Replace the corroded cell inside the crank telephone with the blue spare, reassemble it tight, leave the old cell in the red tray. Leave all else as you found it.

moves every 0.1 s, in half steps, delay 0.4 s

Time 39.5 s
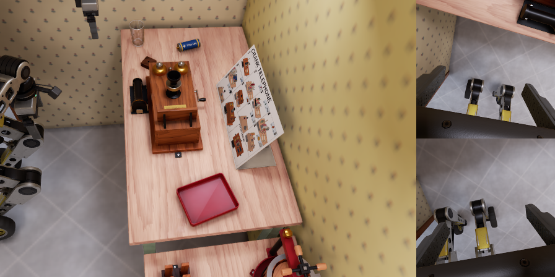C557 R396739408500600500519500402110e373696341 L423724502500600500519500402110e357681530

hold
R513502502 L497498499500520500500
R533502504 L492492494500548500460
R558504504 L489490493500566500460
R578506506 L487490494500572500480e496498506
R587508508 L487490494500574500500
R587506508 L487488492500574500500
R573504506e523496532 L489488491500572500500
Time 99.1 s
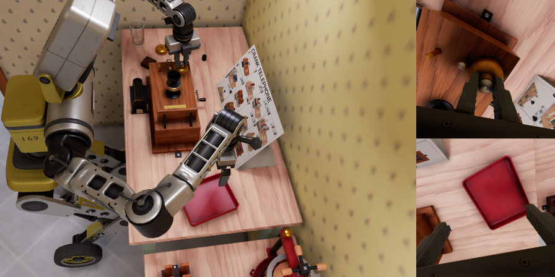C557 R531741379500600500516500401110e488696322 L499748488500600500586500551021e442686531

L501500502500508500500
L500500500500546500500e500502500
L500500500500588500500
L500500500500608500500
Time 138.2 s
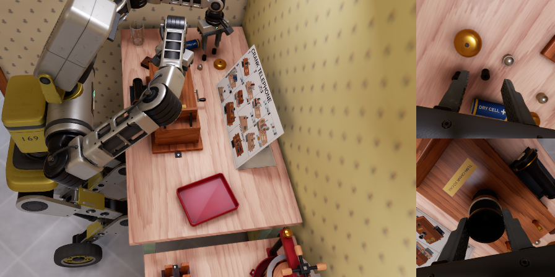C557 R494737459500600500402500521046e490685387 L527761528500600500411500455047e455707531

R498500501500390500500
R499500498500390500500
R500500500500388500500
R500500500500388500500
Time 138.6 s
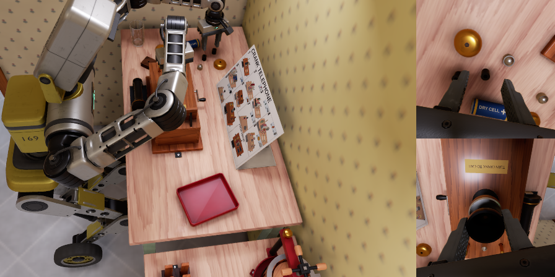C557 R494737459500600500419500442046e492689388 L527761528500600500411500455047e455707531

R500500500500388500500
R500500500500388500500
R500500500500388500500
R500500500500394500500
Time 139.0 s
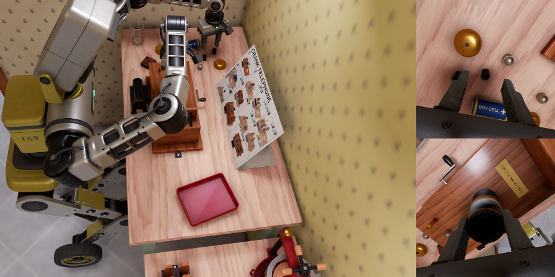C557 R494737459500600500488500401046e494694388 L527761528500600500411500455047e455707531

R500500500500424500500e501504502
R498500501500456500513
R498500501500480500500
hold
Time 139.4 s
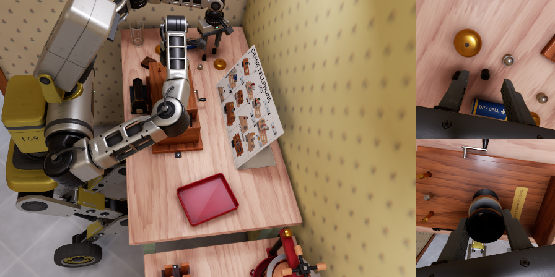C557 R494737459500600500566500424046e495698389 L527761528500600500411500455047e455707531

hold
R500500500500508500500
R500500500500548500500
R502500499500588500500
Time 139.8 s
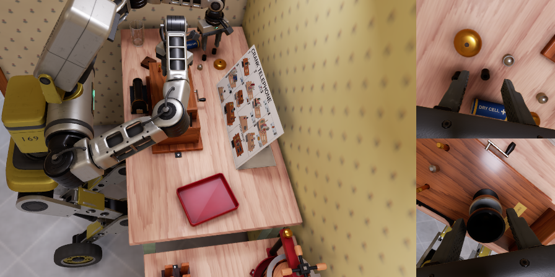C557 R494737459500600500585500447059e495697389 L527761528500600500411500455047e455707531

R502500499500606500500
R500500500500610500500
R500500500500612500500
R500500500500612500500
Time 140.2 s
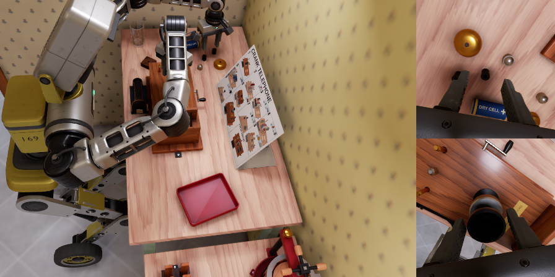C557 R494737459500600500570500429059e495696389 L527761528500600500411500455047e455707531

R500500500500610500500e492478496
R500500500500610500500
R500500500500612500500
R500500500500612500500
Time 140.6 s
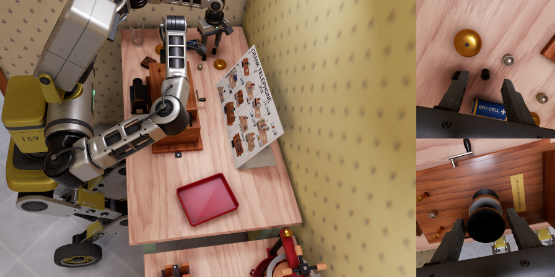C557 R494737459500600500495500400059e494693388 L527761528500600500411500455047e455707531

R500500500500610500500
R500500500500610500500
R500500500500610500500e484474497
R500498500500610500500
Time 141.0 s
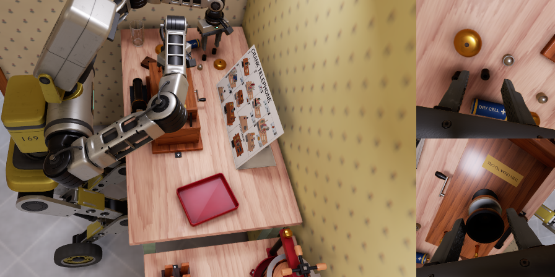C557 R494737459500600500423500436059e492689388 L527761528500600500411500455047e455707531

R500500500500610500500
R500500500500612500500
R500500500500612500500
R500500500500610500500
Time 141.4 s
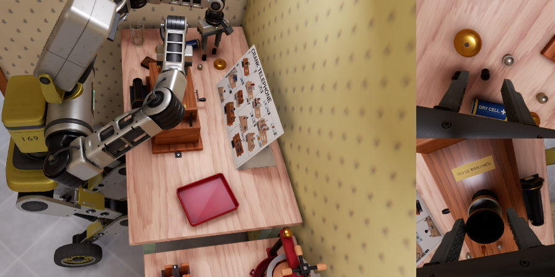C557 R494737459500600500401500513059e489684387 L527761528500600500411500455047e455708531

R500500500500610500500
R500500500500610500500e475470506
R500500500500610500500
R498500501500610500500
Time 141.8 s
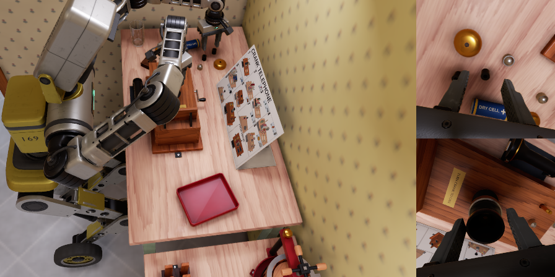C557 R494737459500600500443500582059e486679387 L527761528500600500411500455047e455707531

R500500500498610501500
R500500500498610501500
R500500500500610500500
R500500500500612500500
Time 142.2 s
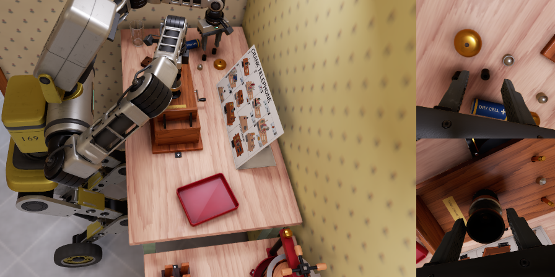C557 R494737459500600500522499598059e480673389 L527760528500600500411500455047e455707531

R500500500500612500500
R500500500500604500500
R500498500500576500500
R500500500500544500460
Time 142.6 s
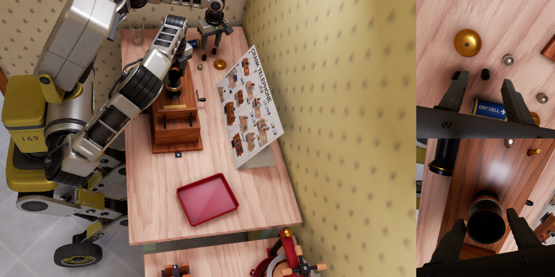C557 R494737459500600500587500550059e474669391 L527761528500600500411500455047e455707531

R500500500500520500460
R498500501500506500460
R498500501500500500490
R498500501500500500490
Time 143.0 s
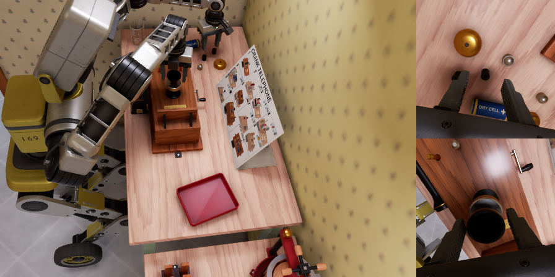C557 R494737459500600500599500486058e469667393 L527761528500600500411500455047e455707531

R498500501500500500490
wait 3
R497500499500452500500
R497500499500406500500e524512488
R498500501500390500500
R498500501500388500500
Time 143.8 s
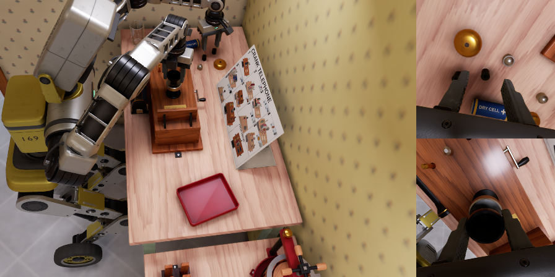C557 R494737459500600500598500480046e469666393 L527761528500600500411500455047e455707531

R500500500500386500500
R500500500500386500500
R500500500500388500500
R500500500500390500500
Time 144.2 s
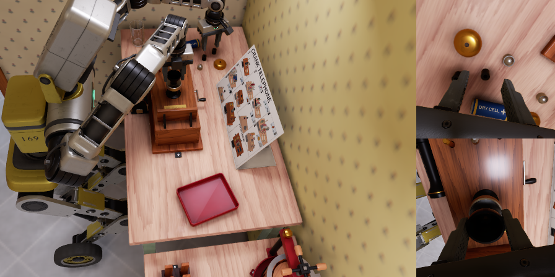C557 R494737459500600500591500543046e475670391 L527761528500600500411500455047e455707531

R500500500500390500500
R500500500500390500500
R498500501500390500500e519520494
R498500501500390500500
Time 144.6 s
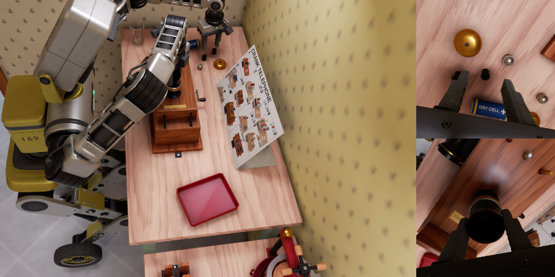C557 R494737459500600500528500596046e482675389 L527761528500600500411500455047e455707531

R498500501500388500500
R498500501501388502500
R498500501501390502500
R498500501500390500500e513520500
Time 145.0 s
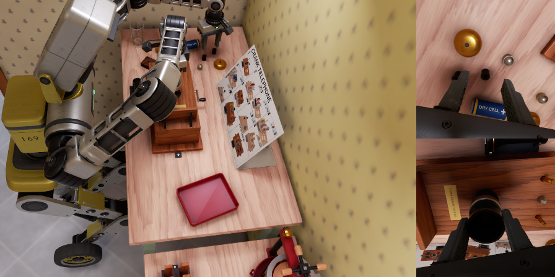C557 R494737459500600500449500586046e486680387 L527760528500600500411500455047e455707531

R498500501501388502500
R498500501501388502500
R498500501500390500500
R498500501501390502500
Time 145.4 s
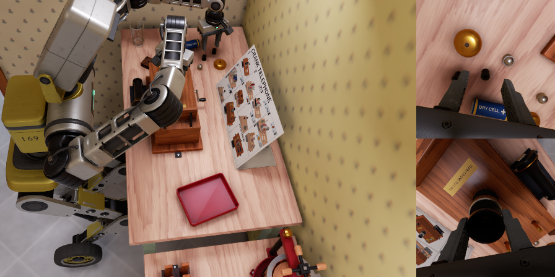C557 R494737459500600500402500520046e490685387 L527761528500600500411500455047e455707531

R498500501501388502500
R498500501500388500500e505514503
R498500501500390500500
R498500501500390500500
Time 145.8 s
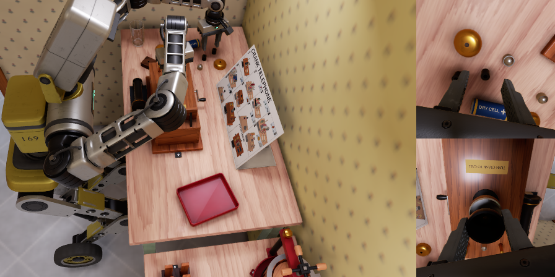C557 R494737459500600500419500441046e493690388 L527761528500600500411500455047e455707531

R498500501500388500500
R498500501500388500500
R498498501500390500500
R500496500498394501500
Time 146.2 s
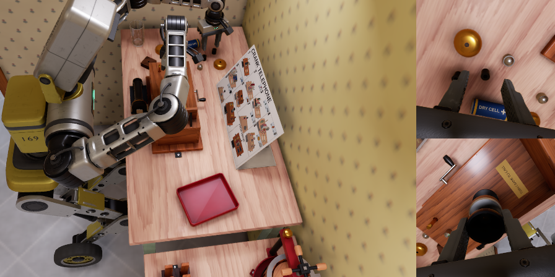C557 R494737459500600500488500401046e494694388 L527761528500600500411500455047e455707531

R500496500498424501500
R500498500500456500500
R499498498500480500500
hold
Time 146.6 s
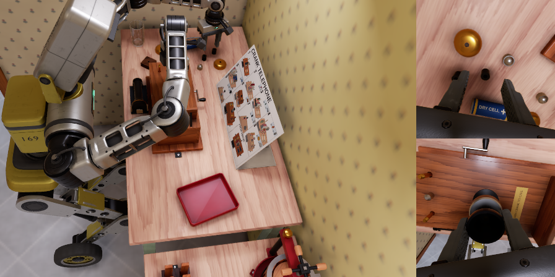C557 R494736459500600500565500424046e495697389 L527761528500600500411500455047e455707531

hold
R500480500e491474497
R502462499500502500500e483458499
R513460496500506500500e486466496
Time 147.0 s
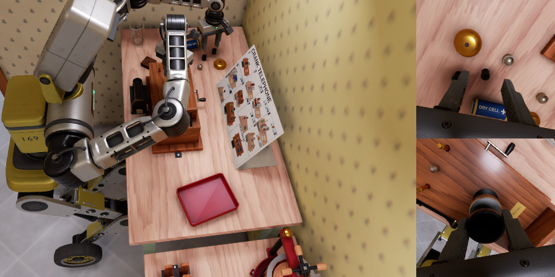C557 R494736459500600499585499447046e495698389 L527761528500600500411500455047e455707531

R530472490500512500500
R555496480500520500500
R575522472500524500500
R583540465500528500500
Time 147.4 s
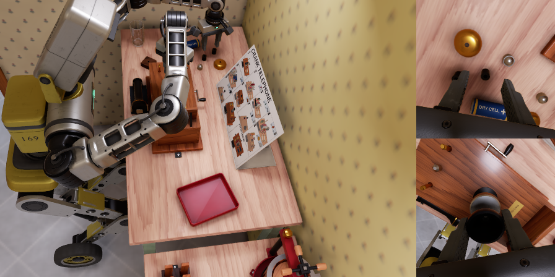C557 R494731459500600499584499446046e493692389 L527760528500600500411500455047e455707531

R581548459500528500500
R573550451500528500500
R564550446502528499500
R554552440501526497500
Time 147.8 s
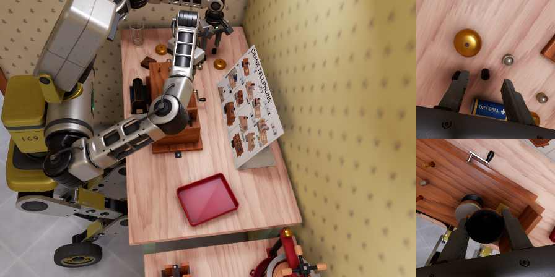C557 R507732454500600499575500434046e495694385 L527761528500600500411500455047e455707531

R546554435499526498500
R537558427498528501500
R530562419500530500500
R523566415500530500500
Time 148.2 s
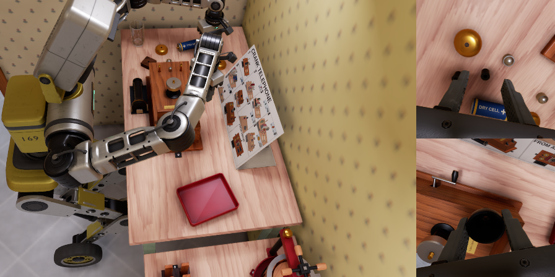C557 R522743443500600500560500420046e500701374 L527761528500600500411500455047e455707531

R518568419500530500500
R511570429500528500500
R507570443500526500500
R505562463500518500500
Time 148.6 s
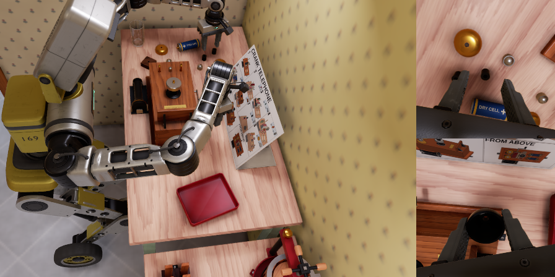C557 R530756427500600500541500409046e503707358 L527761528500600500411500455047e455707531

R501548485500510500500
R501526496500506500500
R500508500
hold
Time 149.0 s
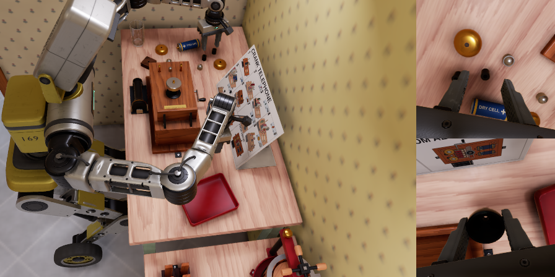C557 R533771413500600500522500402046e502715346 L527761528500600500411500455047e455707531

hold
R500508500
R500518500
R500518500
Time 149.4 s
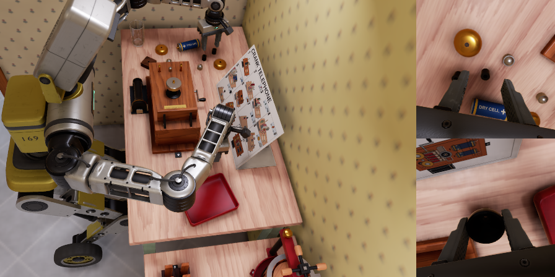C557 R533776411500600500518500402046e502716346 L527761528500600500411500455047e455707531

R501510502
R500504500
hold
hold
hold
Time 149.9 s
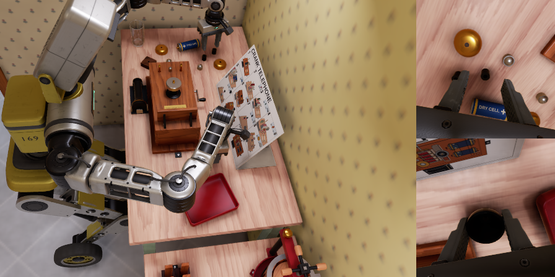C557 R533779411500600500518500402046e503718346 L527761528500600500411500455047e455707531

R500502500
R500504500
R500506500
hold
hold
R500502500
R500500500500500500517
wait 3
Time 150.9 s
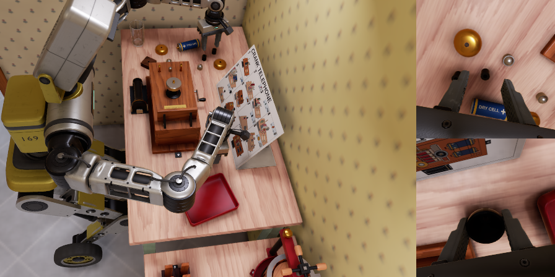C557 R533779411500600500518500402046e503718346 L527761528500600500411500455047e455707531

R500494500
R500472500
R501446502500502500512
R497420505500514500500
R492402509500528500500
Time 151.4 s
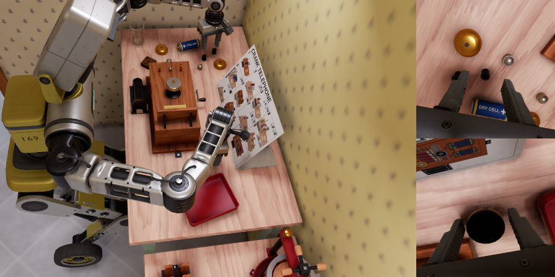C557 R533779411500600500518500402063e503718346 L527761528500600500411500455047e455707531

R485398518500536500500
R476406529498538501500
R467418542498536501500
R458426552500536500500
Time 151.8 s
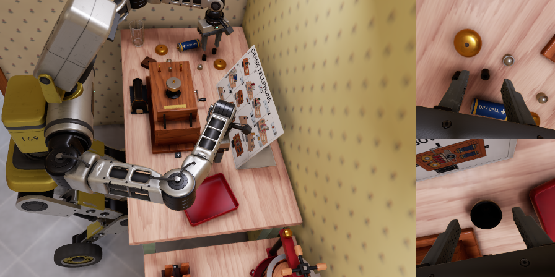C557 R532766412500600500511500401075e502710347 L527761528500600500411500455047e455707531

R449440563500538500500
R441450572500538500500
R437462577501538502500e487462563
R434472582501540502500
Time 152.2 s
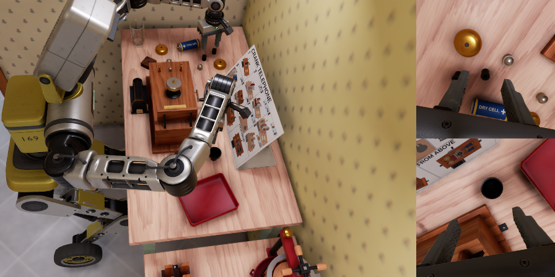C557 R526746419500600500483500401075e501701354 L527761528500600500411500455047e455707531

R433480585500540500500
R433486585500540500500
R434492580500538500500
R440500574502536499500
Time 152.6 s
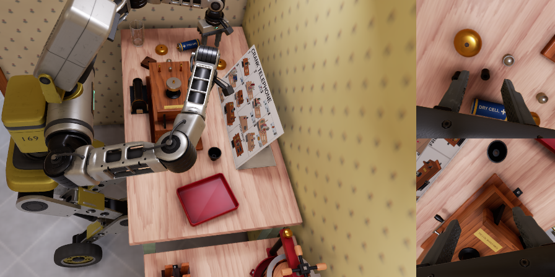C557 R513736435500600500456500410075e498693368 L527761528500600500411500455047e455708531

R457512554502528499500
R474518531500518500500
R488514514 L500500500
hold
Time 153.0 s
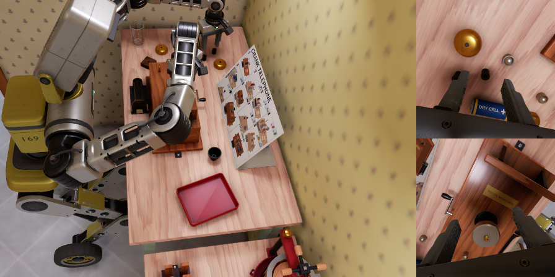C557 R499733453500600499432499427075e493689384 L527761528500600500411500455047e455707531

R502502499502502499500
R502500499
R502500499500500500500
hold
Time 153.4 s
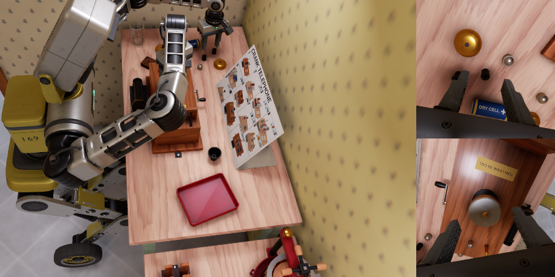C557 R494736459500600499424499435075e492689388 L527761528500600500411500455047e455707531

R500502500
R499510498
R501520497
R502528499
R500530500
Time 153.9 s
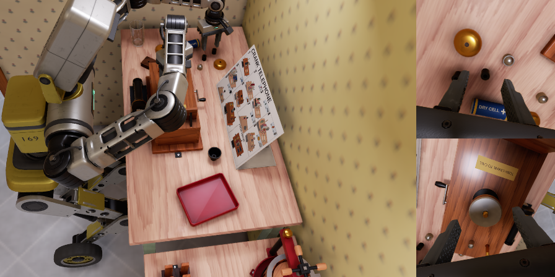C557 R494736459500600500424500436075e492689388 L527761528500600500411500455047e455707531

R500528500
R500526500
R500518500
R500510500
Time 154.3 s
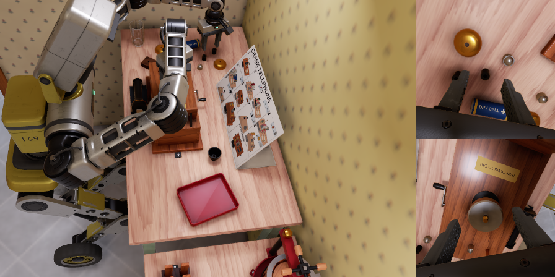C557 R494741459500600500424500436075e493692387 L527761528500600500411500455047e455707531

R500504500
hold
R500500500500500500460
R500500500500500500460
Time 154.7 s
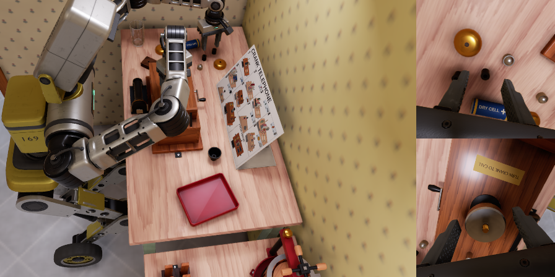C557 R494746459500600500424500436075e494694387 L527761528500600500411500455047e455707531

R500500500500500500460
R500500500500500500490
R500500500500500500490
R500500500500500500490
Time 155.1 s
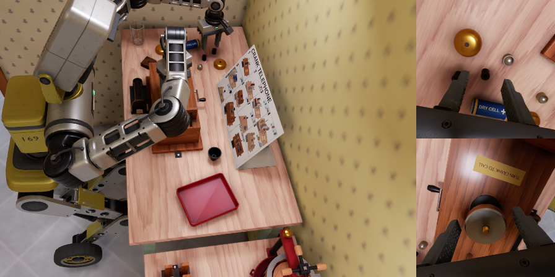C557 R494746459500600500424500436053e494694387 L527761528500600500411500455047e455707531

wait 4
R500480500
R500458500
R498434501500502500500
R499422496500506500500
R500428481500514500500
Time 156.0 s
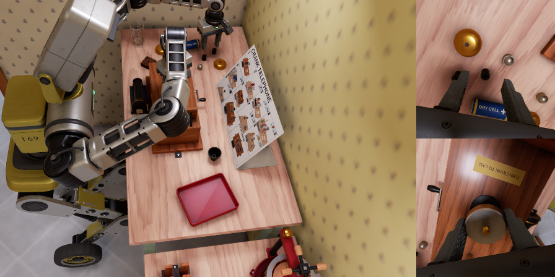C557 R494745459500600500424500436052e494693387 L527761528500600500411500455047e455708531

R500446462500522500500
R501468439500526500500e504472440
R501484418500530500500
R500500403500534500500
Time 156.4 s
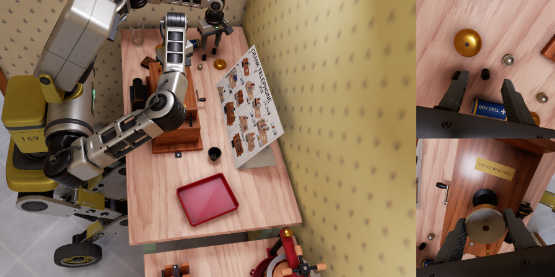C557 R494730457500600500420500440052e491687386 L527761528500600500411500455047e455707531

R500512395500536500500
R501520392498538501500
R501526392499538503500
R500530395501538502500e486512393
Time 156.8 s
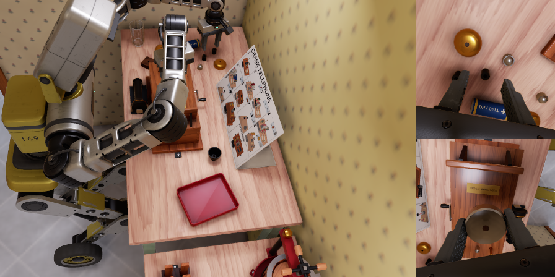C557 R494726441500600500409500459052e493683369 L527761528500600500411500455047e455707531

R500534397500538500500e479514397
R499540412498534501500e480520414
R500550429498530501500e484526432
R501568445498532501500e490532444
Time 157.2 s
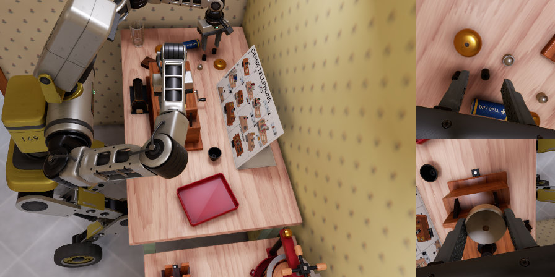C557 R494732418500600500401500486052e492685346 L527761528500600500411500455047e455707531

R500586456500536500500e495536459
R499600471500536500500e503538472
R500604479500536500500e508540487
R500604487500538500500e513542496
